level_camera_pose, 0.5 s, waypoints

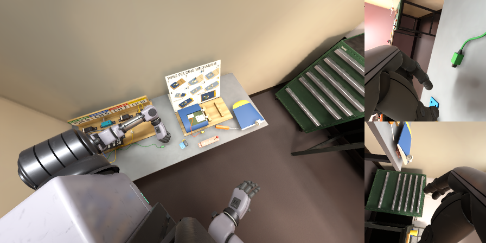R 317 668 -119, 86 51 -3, 14 -18 97, 96, tips 15 -12 123, 26 105 124, 5 106 125, -16 106 122, -40 102 103. L -93 808 199, 58 81 -8, 1 9 100, 14, tips 15 -26 124, 22 -67 126, 5 -43 74, -11 -40 66, -27 -38 59. Base. Head 46 69. Camera 873, 0 93 37, 100 0 0
R579667220586551497514482597096t500500500i500500500m500500500r500500500l500500500 L477702300558581492501509600014t500500500i500500500m500500500r500500500l500500500 B500500500 E500500

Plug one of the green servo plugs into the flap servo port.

L477702299558581492501509600014t500499500 B483463621
